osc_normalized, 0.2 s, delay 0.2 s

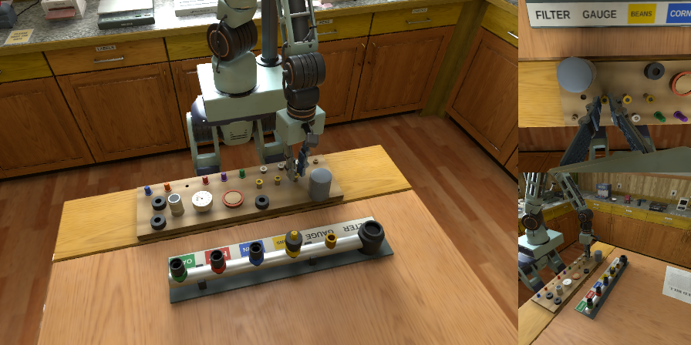R 374 88 57, 0 0 -100, 25 -97 0, 18. Base. Camera 976 -139 694, -69 15 -71, 23 97 -2

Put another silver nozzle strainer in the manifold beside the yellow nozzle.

[0.002, 0.002, 0.099, 0.000, 0.000, 0.000, 0.82, 0.000, 0.000, 0.000]
